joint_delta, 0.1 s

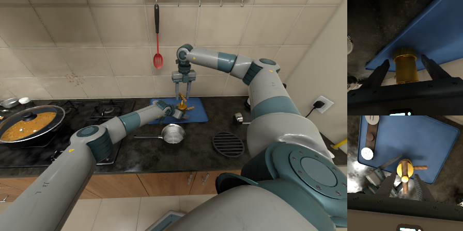R joints 94 60 -87 93 -88 95 54, 617 -439 178, 0 0 -100, -35 -94 0, 56. L joints 74 -21 -98 54 -108 33 -170, 616 -438 31, 23 -69 -68, 95 32 0, 100. Torso joints 734. Head -33 43. Camera 125 -50 604, 61 -40 -69, -55 -84 0

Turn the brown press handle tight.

R513496505494508517496500 L511519498541478507539500 T502
